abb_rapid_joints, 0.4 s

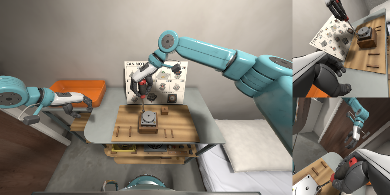R joints 96 19 -83 82 115 -70 -40, 463 18 263, -6 -1 -100, -18 98 0, 18, tips 15 29 124, 23 62 125, 7 61 124. L joints 119 86 -118 130 85 -48 5, 398 287 202, -1 -1 -100, -76 64 0, 31, tips 15 -24 124, 24 -70 125, 6 -70 125. Torso joints 321. Base. Head 0 47. Camera 142 0 576, 68 0 -73, 0 -100 0
T_ROB_R: MoveAbsJ [96.4,19.0,-82.8,81.5,114.8,-69.8,-39.7], vmax, fine, tool0;
T_ROB_R: g_MoveTo 17.9;
T_ROB_R: Set_thumb [14.9,28.6,123.7];
T_ROB_R: Set_index [23.2,61.7,125.0];
T_ROB_R: Set_middle [6.7,61.4,123.8];
T_ROB_L: MoveAbsJ [118.6,85.7,-117.9,130.1,84.8,-47.6,5.3], vmax, fine, tool0;
T_ROB_L: g_MoveTo 31.0;
T_ROB_L: Set_thumb [15.3,-23.6,124.1];
T_ROB_L: Set_index [24.1,-69.6,125.3];
T_ROB_L: Set_middle [6.0,-69.8,125.2];
Set_torso [320.7];
Set_base [0.0,0.0,0.0];
Set_head [0.0,47.1];

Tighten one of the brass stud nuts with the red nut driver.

T_ROB_R: MoveAbsJ [101.7,26.5,-90.2,99.3,95.6,-54.1,4.6], vmax, fine, tool0;
T_ROB_R: g_MoveTo 2.9;
T_ROB_R: Set_thumb [17.2,42.4,120.6];
T_ROB_R: Set_index [22.0,53.9,122.5];
T_ROB_R: Set_middle [6.1,56.3,121.6];
T_ROB_L: MoveAbsJ [118.6,85.6,-117.9,129.9,84.9,-47.6,5.2], vmax, fine, tool0;
T_ROB_L: g_MoveTo 30.7;
T_ROB_L: Set_thumb [14.6,-23.5,124.1];
T_ROB_L: Set_middle [5.9,-69.8,125.2];
Set_head [0.1,47.2];
